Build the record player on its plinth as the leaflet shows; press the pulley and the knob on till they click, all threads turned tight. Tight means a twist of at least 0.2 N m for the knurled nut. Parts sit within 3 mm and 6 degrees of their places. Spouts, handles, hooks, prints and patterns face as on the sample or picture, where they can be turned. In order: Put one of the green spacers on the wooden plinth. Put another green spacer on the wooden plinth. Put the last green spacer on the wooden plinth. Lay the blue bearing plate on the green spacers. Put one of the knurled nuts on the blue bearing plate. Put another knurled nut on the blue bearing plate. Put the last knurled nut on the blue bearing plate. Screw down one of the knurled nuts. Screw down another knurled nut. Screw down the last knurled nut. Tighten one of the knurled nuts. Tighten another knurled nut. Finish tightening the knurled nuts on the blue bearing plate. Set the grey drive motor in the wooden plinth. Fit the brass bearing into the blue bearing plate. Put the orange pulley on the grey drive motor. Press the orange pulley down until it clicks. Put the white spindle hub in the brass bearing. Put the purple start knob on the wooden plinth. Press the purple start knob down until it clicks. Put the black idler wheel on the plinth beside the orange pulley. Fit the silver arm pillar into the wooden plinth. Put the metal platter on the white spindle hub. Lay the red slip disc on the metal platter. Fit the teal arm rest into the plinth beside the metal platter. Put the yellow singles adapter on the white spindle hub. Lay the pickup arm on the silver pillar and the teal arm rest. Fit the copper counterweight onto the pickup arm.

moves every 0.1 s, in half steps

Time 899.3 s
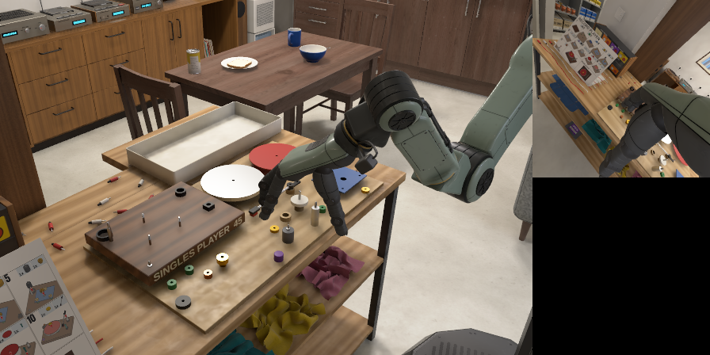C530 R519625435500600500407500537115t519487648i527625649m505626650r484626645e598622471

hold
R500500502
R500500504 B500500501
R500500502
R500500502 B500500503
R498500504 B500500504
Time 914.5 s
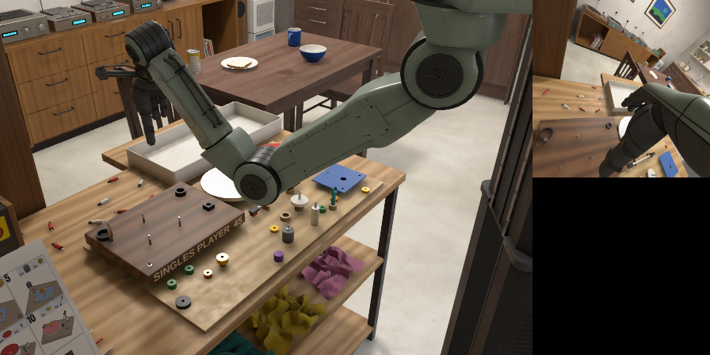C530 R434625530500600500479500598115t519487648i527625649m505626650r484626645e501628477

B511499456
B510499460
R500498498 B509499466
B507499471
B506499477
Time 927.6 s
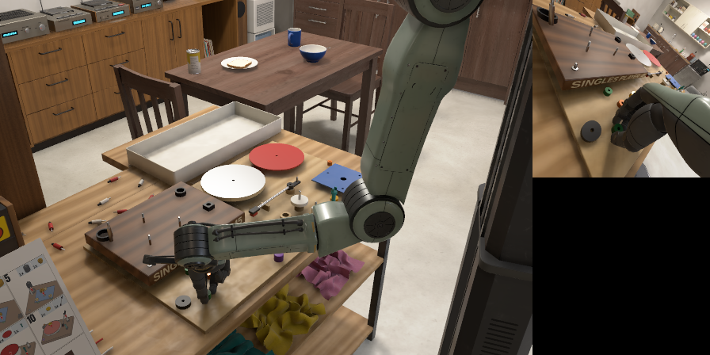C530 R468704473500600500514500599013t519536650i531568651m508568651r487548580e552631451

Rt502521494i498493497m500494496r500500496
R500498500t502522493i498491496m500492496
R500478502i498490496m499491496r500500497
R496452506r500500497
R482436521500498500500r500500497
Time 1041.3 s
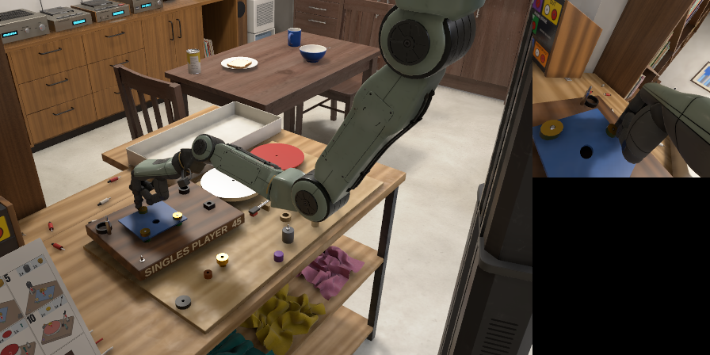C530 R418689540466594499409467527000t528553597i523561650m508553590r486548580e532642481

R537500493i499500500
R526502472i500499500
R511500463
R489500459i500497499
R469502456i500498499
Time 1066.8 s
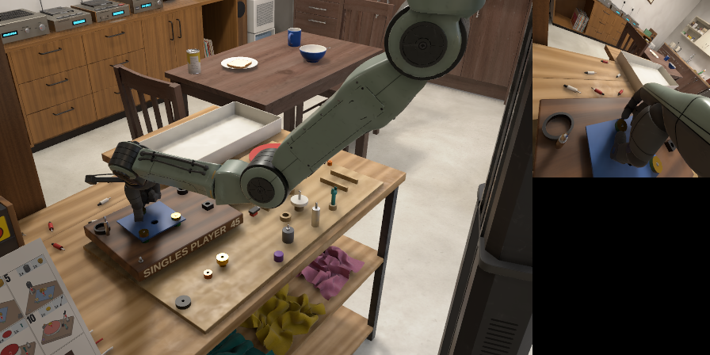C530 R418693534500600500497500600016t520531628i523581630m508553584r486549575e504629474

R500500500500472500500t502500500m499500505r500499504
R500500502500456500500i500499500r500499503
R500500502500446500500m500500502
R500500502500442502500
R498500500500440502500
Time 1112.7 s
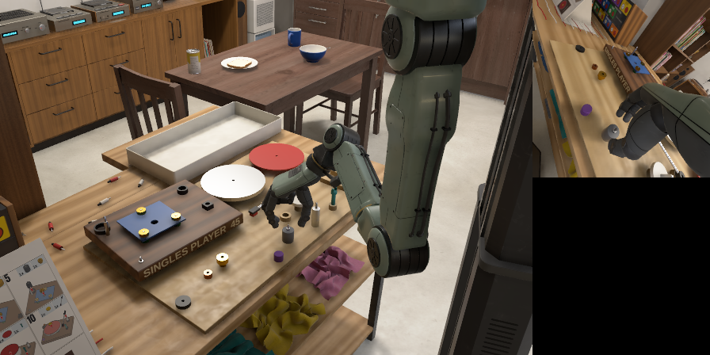C530 R516694527501600500400501507046t520524648i530589650m508589650r486548580e566652448

R500534500t500504500i500496500m500495500
R500530500t500503500i500496500m500495500
R500526500500500502500t500503500i500496500m500495500
R500516500t500503500i500496500m500495500
R500504500500500500500t500504500i500496500m500495500
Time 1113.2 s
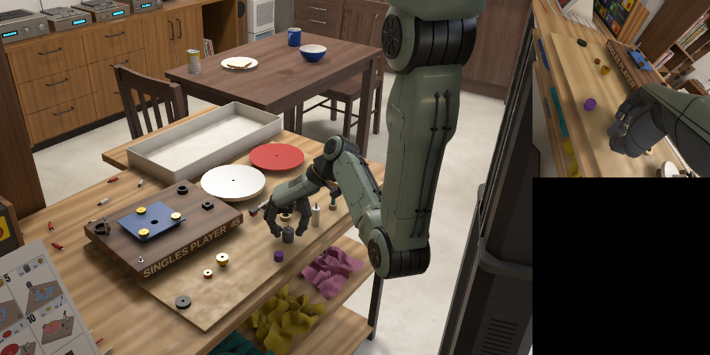C530 R516700527500600500400500507034t520529649i530583650m508581650r486548580e566652447

Rt500504500i500496500m500495500
Rt500504500i500496500m500495500
Rt500504500i500496500m500495500
Rt499499500i500496500m500500499
Ri500496500m500501499
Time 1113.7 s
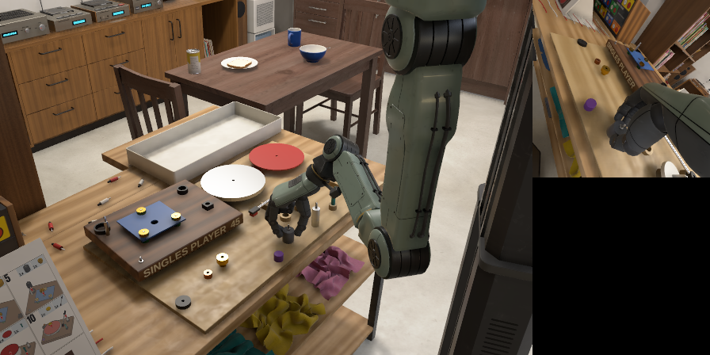C530 R516700527500600500400500507027t520531649i530577650m508577650r486548580e566652447

Rt500502500i501500500m500498500
Rt501511498i500498499m500494499r500500499
Rt502517496i499496498m500492497r500500496
R498496500i499495498m500493497
R496472502i499494499r500500496
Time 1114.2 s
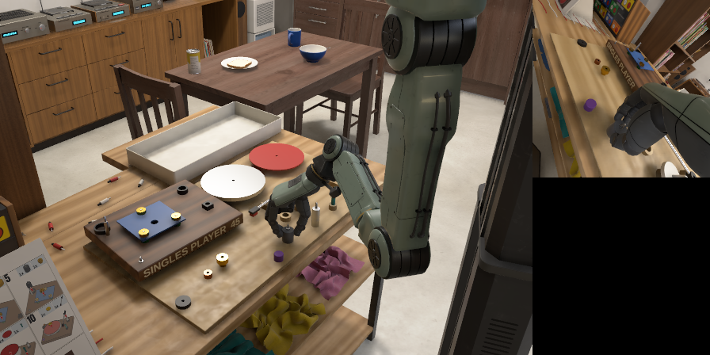C530 R516699526500600500400500507024t520533648i531577649m508576650r486549576e566652447

R488446505t501513497m499492498r500500497
R457436511500498500500t501514496i499493498m499491497r500500497
R427438517t501516496i499492498r500501497
R409446518500498500500t501518495i499492497m500490496r500501497
R403454515500496500500t501519495r500501497
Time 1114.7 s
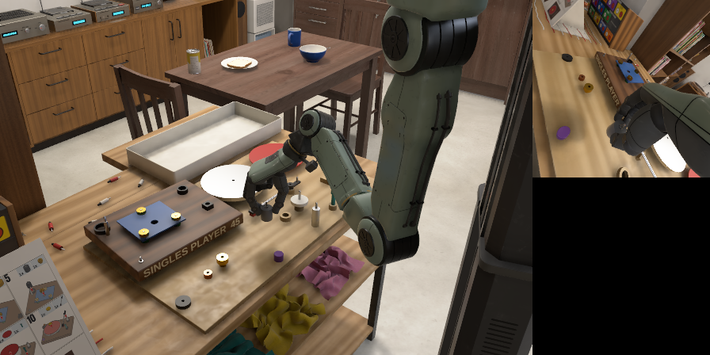C530 R499683530501600500400501505023t520533648i531576649m508575650r486550571e563652457

R399464511r500501497
R395472507500496502500
R392484500
R392494498500496502500r500501499
R392498494500494502500
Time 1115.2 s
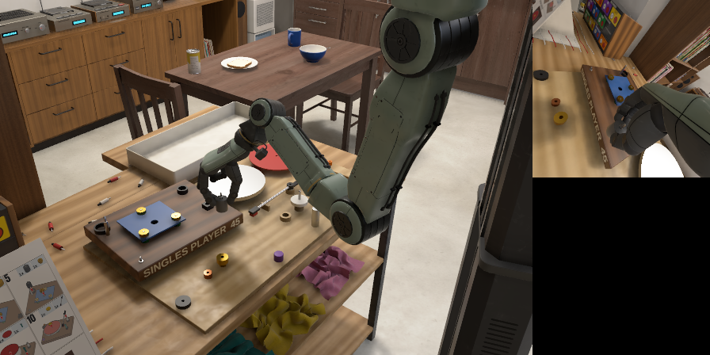C530 R469678531502600500400502501023t520533648i531576649m508575650r486551568e551649471

R392498494500494502500
R392500494500496504500
R392500494500496504500
R392500494500496502500
R390500496502496502500
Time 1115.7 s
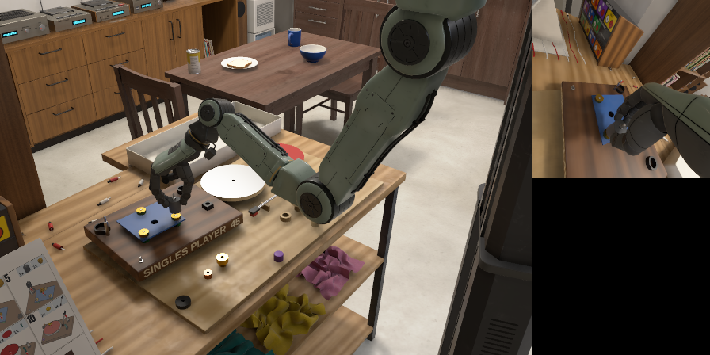C530 R439678529501600499400501497023t520533648i531576649m508575650r486551568e533643480

R390500496502496502500
R392500496500496502500
R392500494500496502500
R394500494502496502500
R401504487502494502500
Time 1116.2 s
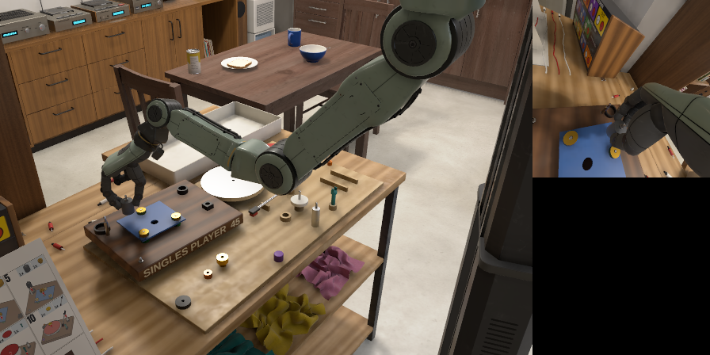C530 R409678527502600499400502492023t520533648i531576649m508575650r486551568e512629487

R407506479m499489495
R430510473502496504500
R454514469502496504500
R480512476
R495504492
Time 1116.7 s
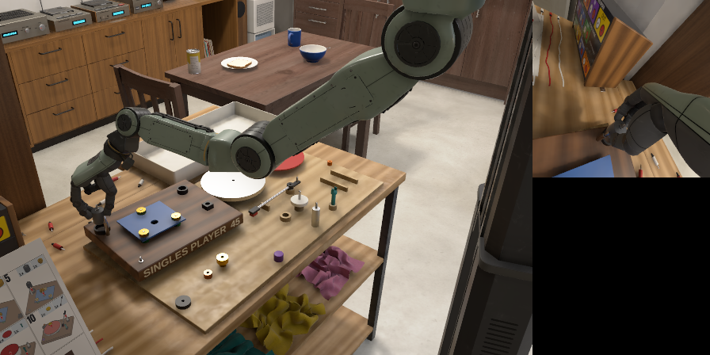C530 R394681520501600500401501489023t520533649i531576649m507575650r486551568e499619487

hold
hold
hold
hold
R500514504
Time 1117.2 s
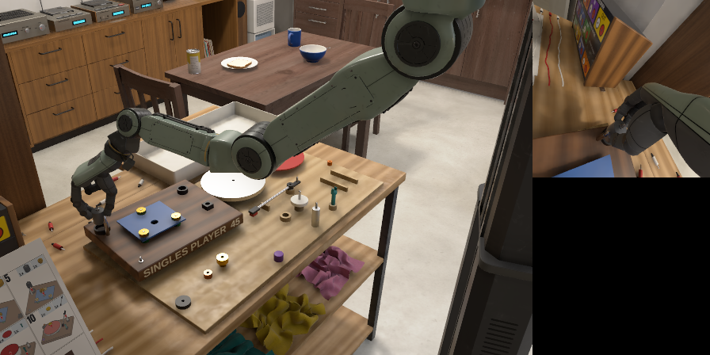C530 R394682520500600500401500489023t520533649i531576649m507575650r486551568e500620487

R499526508
R499526508
R500518504
hold
R500500498
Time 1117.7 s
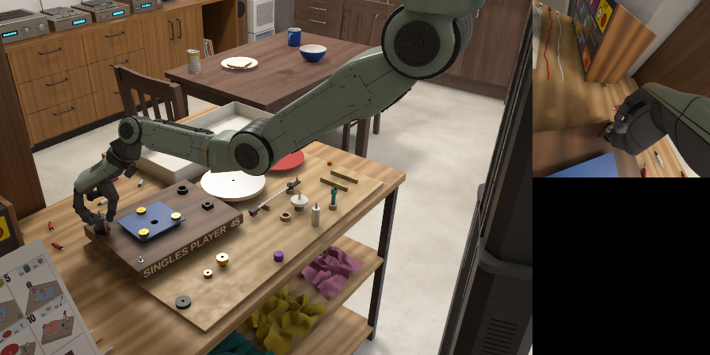C530 R394687521500600500401500489023t520533649i531576649m507575650r486551568e499618488

hold
hold
R500508500
R502516500
hold
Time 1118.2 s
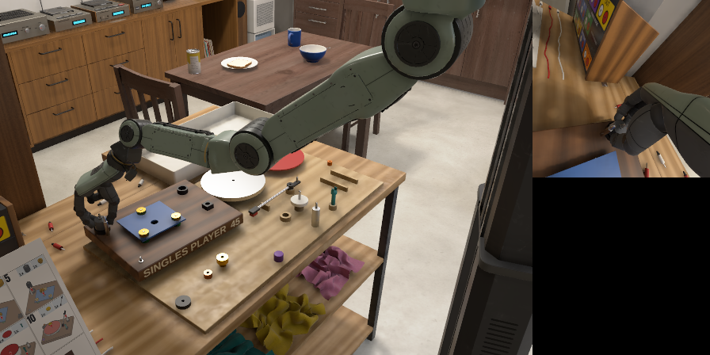C530 R394689521500600500401500489023t520533649i531576649m507575649r486551568e498618489

hold
R500500500
hold
Rt500514497i499494499m500492497
R500500500500498500500t500505499i500498500m500497499
